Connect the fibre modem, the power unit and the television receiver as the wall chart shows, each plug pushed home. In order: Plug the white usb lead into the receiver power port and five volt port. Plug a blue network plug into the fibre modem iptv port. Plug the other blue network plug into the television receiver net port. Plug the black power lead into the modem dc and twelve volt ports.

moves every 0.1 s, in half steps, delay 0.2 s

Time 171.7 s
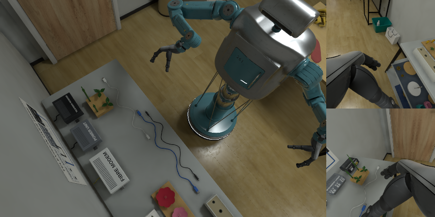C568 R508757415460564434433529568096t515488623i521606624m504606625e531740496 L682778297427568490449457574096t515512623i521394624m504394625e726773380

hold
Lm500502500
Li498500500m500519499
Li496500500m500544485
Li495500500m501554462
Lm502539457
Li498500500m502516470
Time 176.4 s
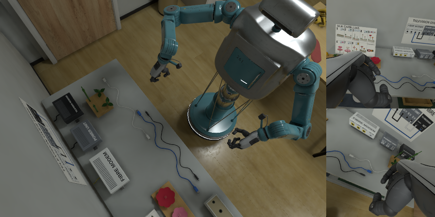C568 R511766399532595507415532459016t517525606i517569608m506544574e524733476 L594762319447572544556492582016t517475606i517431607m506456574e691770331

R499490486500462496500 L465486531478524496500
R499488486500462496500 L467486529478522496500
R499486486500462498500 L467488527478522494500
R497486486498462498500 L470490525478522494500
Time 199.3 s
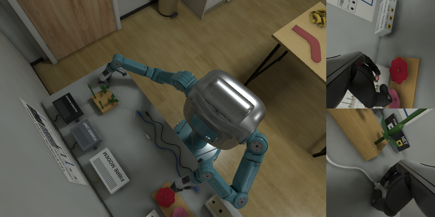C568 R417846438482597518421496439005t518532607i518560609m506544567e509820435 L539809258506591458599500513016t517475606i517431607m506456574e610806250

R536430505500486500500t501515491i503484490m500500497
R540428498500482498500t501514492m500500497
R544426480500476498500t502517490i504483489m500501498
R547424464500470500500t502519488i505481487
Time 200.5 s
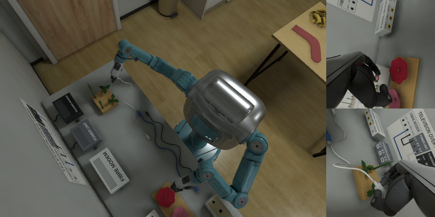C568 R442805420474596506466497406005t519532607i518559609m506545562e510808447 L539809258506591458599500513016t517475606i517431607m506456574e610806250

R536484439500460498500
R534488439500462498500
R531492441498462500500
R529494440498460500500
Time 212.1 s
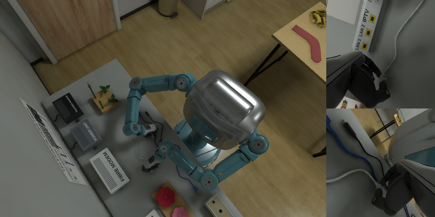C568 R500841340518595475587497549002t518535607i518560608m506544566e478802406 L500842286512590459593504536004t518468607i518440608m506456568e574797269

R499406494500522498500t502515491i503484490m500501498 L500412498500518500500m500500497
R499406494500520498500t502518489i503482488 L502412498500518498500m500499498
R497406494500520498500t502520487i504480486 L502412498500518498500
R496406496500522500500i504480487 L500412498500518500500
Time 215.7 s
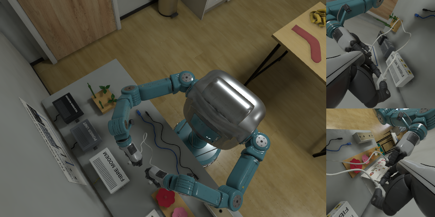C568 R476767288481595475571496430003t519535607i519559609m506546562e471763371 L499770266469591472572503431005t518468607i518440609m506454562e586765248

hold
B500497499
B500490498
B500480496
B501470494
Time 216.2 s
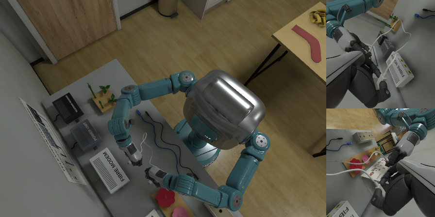C568 R475767289481595475571496430003t519534607i519559609m506546562e471763371 L498770267468591472572503430005t518468607i518440609m506454562e586765248

B501462492
B501454490
B501447489
B501441488
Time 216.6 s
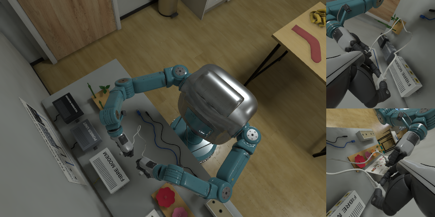C568 R464767301480595476570496428003t519534607i519559609m506546562e463763382 L486770278468591472570503429005t518468607i518440609m506454562e575765257

B500437487
B500434486
B501432486
B501432486
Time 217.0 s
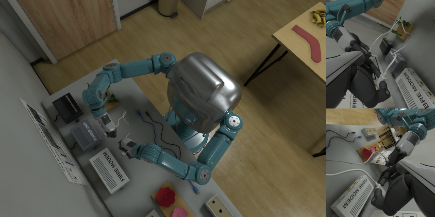C568 R442767325479595477567496426003t519534607i519559609m506546562e445763404 L464770301467591474568503426005t518468607i518440609m506454562e553765275

B501432486
B500434486
Lt499489494 B500438487
B501443488
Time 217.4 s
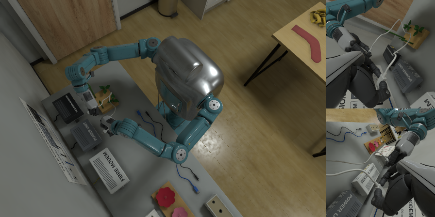C568 R416767356478595478563496423003t519534607i519559609m506546562e421763439 L437770332466591475564503423005t518468607i518440609m506454562e522765304

B501449489
B501455490
B500463492
B500472494
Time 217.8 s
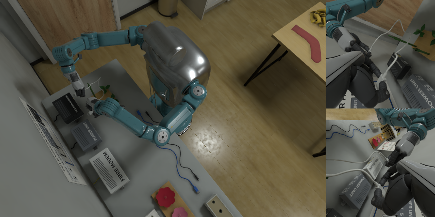C568 R401767377478595478561496421003t519534607i519559609m506546562e410763457 L420770351465591476562503421005t517468607i518440609m506454562e507765319

B500481496
B501491498
hold
hold
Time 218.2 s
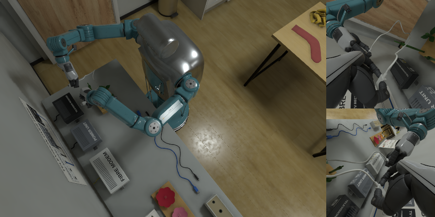C568 R393767388477595478560496420003t519534607i519559609m506546562e402763470 L412770362465591477560503420005t517468607i518440609m506454562e496765330

hold
hold
hold
hold
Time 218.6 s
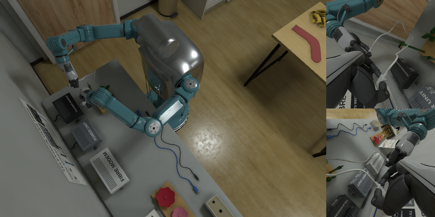C568 R393767387477595479560496420003t519534607i519559609m506546562e402763470 L412770362464591477560503420005t517468607i518440609m506454562e496765330

hold
hold
hold
R492520505500498500500 L496520500502500498500
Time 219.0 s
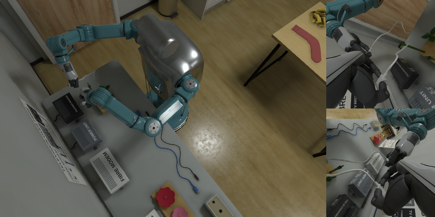C568 R393767387477595479560496420003t519534607i519559609m506546562e402763470 L412770362464591477560503420005t517468607i518440609m506454562e496765330

R481542510500496500500 L490542499504500496500
R475564512500494500500 L486564501504502496500
R477572510500494502500 L488572501504502496500
R485578507 L494576499
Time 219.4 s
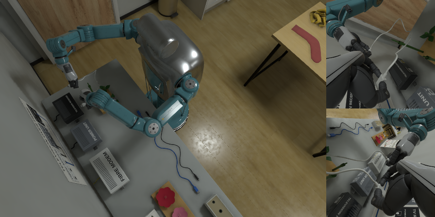C568 R391773389478595478561496421003t519534607i519559609m506546562e401766471 L411775362466592479560504420005t517468607i518440609m506454562e496768331

R494576501500498500500 L498576498502500498500
R498578500 L500574498
R502576498 L502572498
R507574495 L504570496
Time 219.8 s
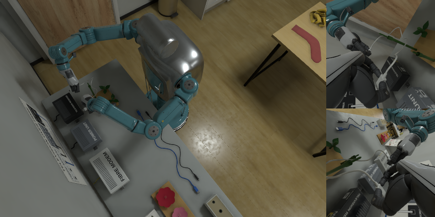C568 R388789390478595478563497422003t519534607i519559609m506546562e401775475 L410791362467593481560504420005t517468607i518440609m506454562e497777330

R509568491 L504568496
R511564487e505526507 L506564497
R513558485 L508558497
R513550485 L510552495
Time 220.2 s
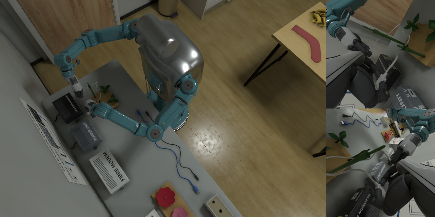C568 R389804388478595478563497422003t519534607i519559609m506546562e403783478 L411806361467593481560504420005t517468607i518440609m506454562e501786330

R513542487 L508544495
R509526491 L506526497
hold
hold
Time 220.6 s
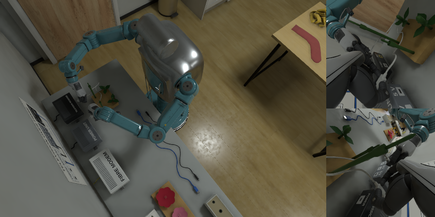C568 R392814386478595478563497422003t519534607i519559609m506546562e404788478 L413816360467593481559504420005t517468607i518440609m506454562e505792329

hold
R502530502500500502500 L500526502
R504560504502500502500 L500554502
R504582504504500502500 L500578502502500498500e513530507
R504584502 L498580500
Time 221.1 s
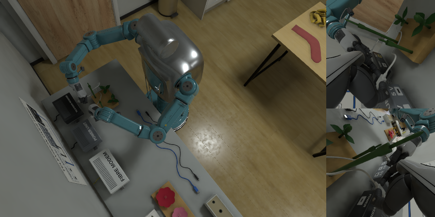C568 R392816385477595478563497422003t519534607i519559609m506546562e405790478 L413818360467592481559504420005t517468607i518440609m506454562e505794329

R498572500502500502500 L494568495
R492552495 L490548495
R493526493 L493524493
R496510498
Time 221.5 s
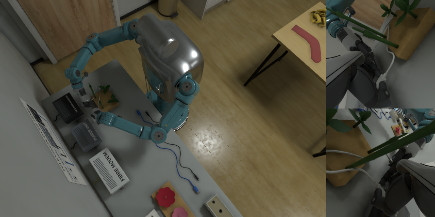C568 R393833386476595480563499422003t519534607i519559609m506546562e407796479 L412833360468593482559505420005t517468607i518440609m506454562e508800332

hold
hold
L498500500
R500500500
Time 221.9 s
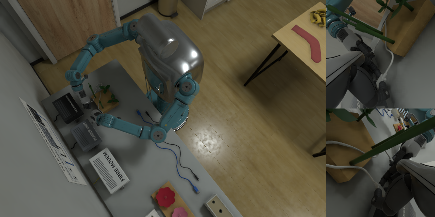C568 R392836385476595480563500422003t519534607i519559609m506546562e408798478 L411836360468593482559505420005t517468607i518440609m506454562e507801332

hold
hold
R498500498500498500500 L498500498
R494500495502496498500 L494500495500502502500
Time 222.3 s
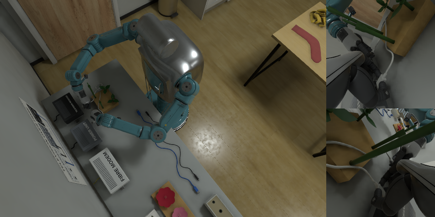C568 R392836385476595480563500422003t519534607i519559609m506546562e408798478 L411836360468593482559505420005t517468607i518440609m506454562e507801332

R493498493502494498500 L491498493498504502500
R493500493500494498500 L491498491500504502500
R492500495500496500500 L493500493500504502500
R494498497500498500500
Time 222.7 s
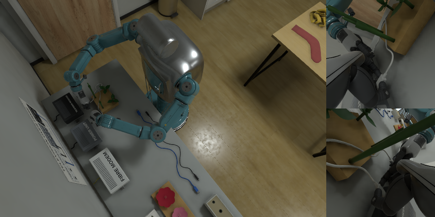C568 R391836385477595480565500424003t519534607i519559609m506546562e408797476 L410836359467593482558505419005t517468607i518440609m506454562e507801333

Rt500514492i502486491 Lt501487493i503515491
Rt501516491i503484490m500500501 Lt502485492i504517489m500501501
Rt501518489i503482488 Lt502482490i504519487
Rt501521487i503481486 Lt502480488i503520485
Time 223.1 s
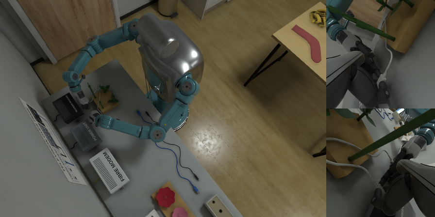C568 R390836384478595479567499425003t520534607i519558609m506546562e408797475 L410836358466592482557505418005t517468607i519440609m506454562e506800333

Rt501522486i505480485 Lt502479487i505521484
Rt501524484i505478483 Lt502477485i505523482
L498500498t503477485
hold
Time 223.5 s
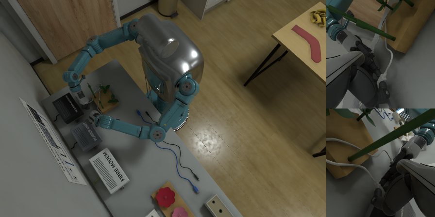C568 R390836384478595479567499426003t520534607i518559608m506546563e408797475 L409836358466592482557505418005t517468607i519440608m506455563e506800333

R496500498500498502500 L496500496500502500500
R492502497502494504500 L495502493496504502500
R488502495502492504500 L491502491494506503500
R487502493499490506500 L489504487494506503500
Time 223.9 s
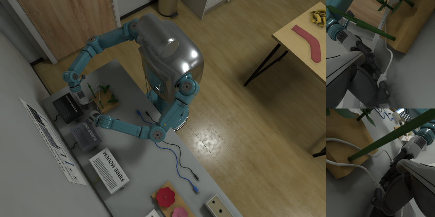C568 R390836384478595479567500426003t520534607i519559608m506546563e408797475 L409836358466592482556505417005t518468607i519440608m506455563e506800333

R485502493499490506500 L487504485494506503500
R483502492501490506500 L485504483493506505500
R483500490501492506500 L483504482493506505500
R485500491500496504500 Li504522484
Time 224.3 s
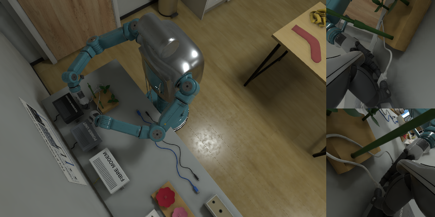C568 R389836384476595478572502431003t520535607i519559608m506546563e408796473 L409836358463591480552503415004t520468607i519440608m506455563e505800333

hold
hold
hold
R492500495498504500500 L495502493498496500500
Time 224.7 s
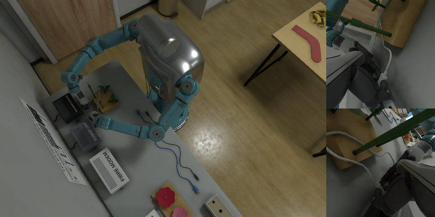C568 R389836384475594478575504434003t520535607i519559608m506546563e408795472 L407836357460589479549501413004t521467607i519440608m506455563e505800334

R496500498498506500500 L496500498498494502500
R500500498498508498500 L498500500498494502500
R504500500 L500500502496494500500
R504500500500504498500 L500500502
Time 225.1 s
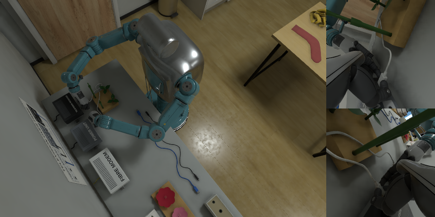C568 R389836384474594478574504433003t520535607i519559608m506546563e408796473 L407836357460589477551501414004t521468607i519441608m506455563e505800333

Rt501522485i505479484
R502500500
Rt501523484i505478483 Lt500480487i504520487m500499499
Lt499484490i503516490m500499498
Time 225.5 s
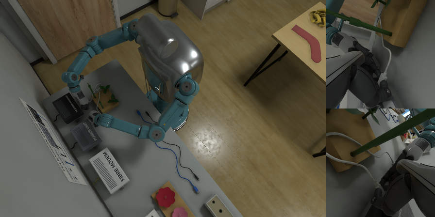C568 R389836384475594478571503430003t520534607i518559608m506546563e408796474 L407836357461589475553499415004t520468607i518441608m506455563e505800333

R500500500500502500500 L500500500500498500500t499488493i503513493
R498500500498508500500 L500502498500494500500t498489494i502511493
R496500498498512500500t500522485i505479484 L498502496498492500500t499488493i500513492m500500501
R494500497498512500500t500518488i504482487m500500499 L496502496498492500500t500485492i499515491
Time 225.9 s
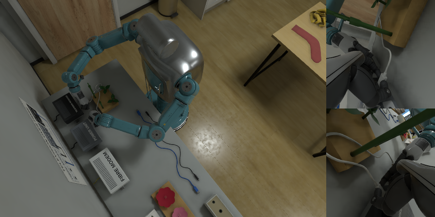C568 R389836384475594478571503430003t520535607i518559608m506546563e408796474 L407836357461589474554499416005t520468607i520441609m506454561e505800333

R494500497500510500500t499514491i503485490m500500498 L495502492498494500500t501483490i504517489
Rm500500499 Lt501481488i504519487
Rt500517490i504483489 Lt501479487i504521486
Rt500519488i504481486m500500501 L497502492500498500500t502477485i505523484
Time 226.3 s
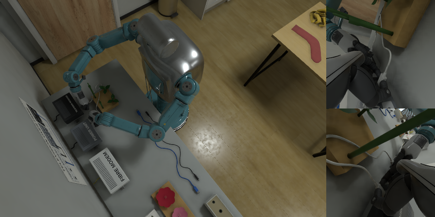C568 R389836384474594480565502424003t519534607i518559608m506546561e408797475 L407836357463588472558499418005t519467607i518440608m506454562e505800334

Rt501521487i505479485
R492500497t501523485i505478483
hold
Rt501518489i504482488 Lt501482490i504518489
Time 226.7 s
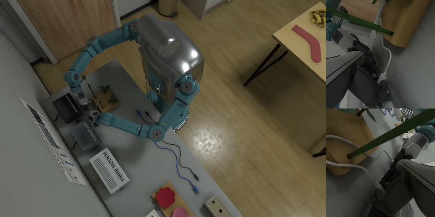C568 R389836384473594480565502424003t519534607i518559608m506546562e408797475 L407836357463588472558499419005t520467607i518440608m506454562e505800333

Rt500507497i501493497 Lt500493497i501507497
Rt500499500i499500500 Lt500501500i501500500
Rt500498500i500501500 Lt500502500i500499500
Rt500497500i500502500 Lt500503500i500498500
